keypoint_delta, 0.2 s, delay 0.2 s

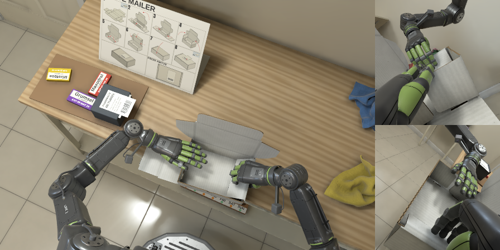R 191 1200 263, -7 100 2, -94 -8 32, 34, tips 15 21 124, 21 69 125, 4 72 125, -13 67 122, -28 68 109. L -22 1249 343, 46 84 -28, -82 52 24, 28, tips 48 -105 75, 26 -143 97, 4 -153 102, -18 -145 98, -40 -123 85. Base. Camera 2058, 0 93 37, 100 0 0

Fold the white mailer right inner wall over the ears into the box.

R490522501523493497539507486t500505499i500495499m500496499r500498500l500498500 L500505499494504500502500498t502501500i500500500m500500500r500500500l499502503 B500500500
